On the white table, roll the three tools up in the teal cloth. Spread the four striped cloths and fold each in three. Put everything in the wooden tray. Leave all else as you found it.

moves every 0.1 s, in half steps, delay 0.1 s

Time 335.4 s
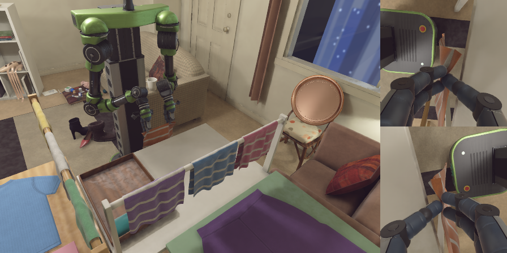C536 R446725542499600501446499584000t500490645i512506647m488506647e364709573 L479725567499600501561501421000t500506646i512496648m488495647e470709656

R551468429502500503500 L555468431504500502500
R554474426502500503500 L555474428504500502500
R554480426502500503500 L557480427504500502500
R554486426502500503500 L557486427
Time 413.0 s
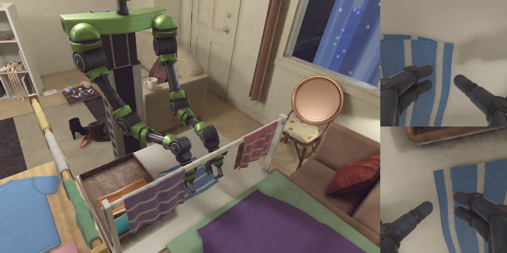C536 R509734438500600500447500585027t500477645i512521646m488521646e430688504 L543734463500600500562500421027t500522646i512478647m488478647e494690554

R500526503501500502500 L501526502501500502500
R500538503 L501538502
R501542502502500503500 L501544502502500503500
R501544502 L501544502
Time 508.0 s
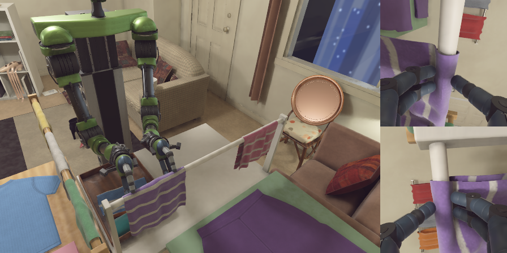C536 R464660373542513410492599511020t500481643i512518645m488519645e386699487 L495660397546514412508401489019t500518643i512481645m488483645e453691531

Lt500496499i500505499m500503500
hold
hold
hold
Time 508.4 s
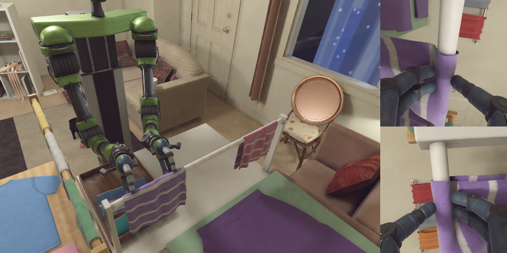C536 R464660373542513410492599511020t500482644i512518645m488520646e386699487 L495660397546514412509401489019t500518643i512481646m488482645e453691531

Lm500504499
hold
hold
hold
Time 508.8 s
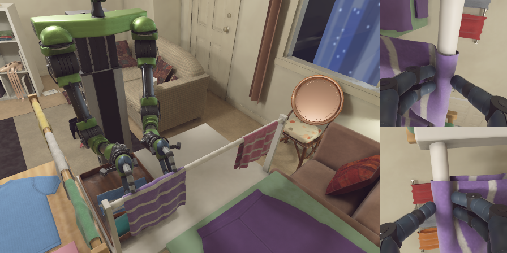C536 R464660373542513410492599511020t500482644i512518645m488520646e386699486 L495660397546514412509401489019t500518643i512481646m488483645e453691531

R503504498 L503502498
R500502500 L501502502
R498502504 L498500504
R495500507 L498500507
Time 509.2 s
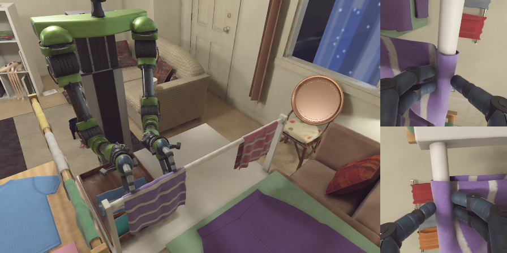C536 R464660373542513410492599511020t500482644i512518645m488520646e385699487 L495660397546514412509401489019t500518643i512481646m488483645e453691531

R495500509 L496500508t500495499
R495500509t500505499 L496498511
R493500511t500505499i500496500 L494498512i500505499
R495500509t500505499m500496499 L493498511t500495499i500505499
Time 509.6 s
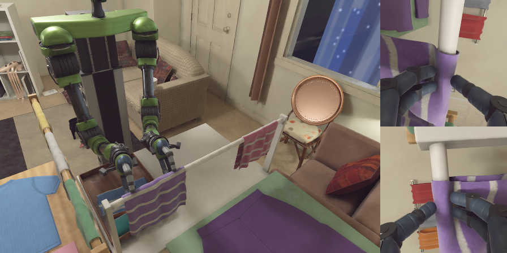C536 R463660374542514410492599511017t500483644i512516645m488518645e385700488 L495660398546514412509401489016t500516644i512482646m488484645e453692532

R495500509i500497500m500496499 L495500509t500496499i500505499m500503500
R496500508t500504499i500497499m500496499 L495500507i500505499
R496500508m500496499 L496500508t500498500m500503500
R496500508t500503500i500498500 L496500508t500498500
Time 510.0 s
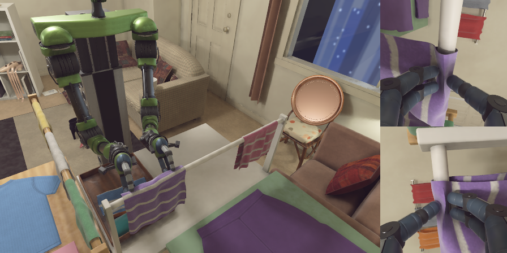C536 R462660375542514410492599511009t500488643i512513645m488514645e384701489 L494660399546514412509401489008t500512643i512486645m488487645e452692533

R496500508t500502500i500498500m500497500 L496500508t500498500i500503500m500502500
Rt500502500m500497500 L495500507t500497500i500503500m500502500
R497500505t500502500i500498500 L495500507i500503500m500502500
R497500505i500498500m500497500 L495500507t500497500i500503500m500502500
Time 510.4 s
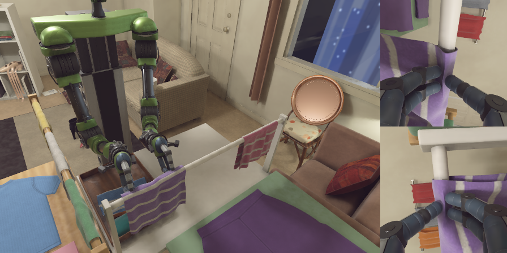C536 R462659376542514410492599511004t500490643i512511644m488511644e384701489 L493659400546514412509401489004t500510643i512489645m488490645e452693533

R495502507t500502500i500498500 L496500508i500503499m500503499
R495502507i500498500 L496500508t500497499i500503499
R496502508t500502500i500498500m500498500 L496500508i500503499m500503499
R495500509t500503500i500497500m500498500 L496500508m500502500
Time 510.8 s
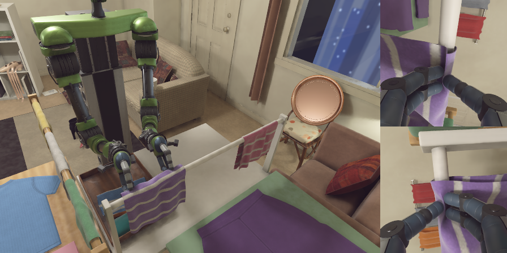C536 R461659377542514410492599511000t500492643i512509645m488509644e383701490 L492659401546514412509401489000t500508643i512492645m488492644e452694534

R495500509t500503499m500497499 L495500509
R493500511t500503499 L493500511
Ri500497499m500497500 Lt500497499
Rt500503499m500497500 Lm500502499
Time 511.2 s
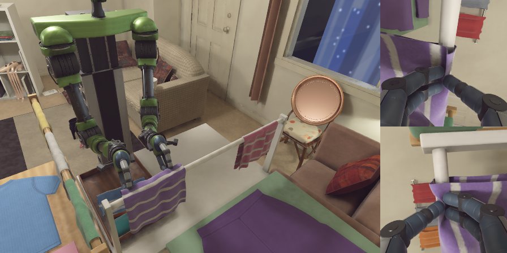C536 R460659378542514410492599511000t500493643i512508645m488508645e382702491 L492659402546514412509401489000t500508643i512492644m488492645e451694535

hold
R500502503t500504499i500496499m500497499 Lm500503499
hold
Rm500496499
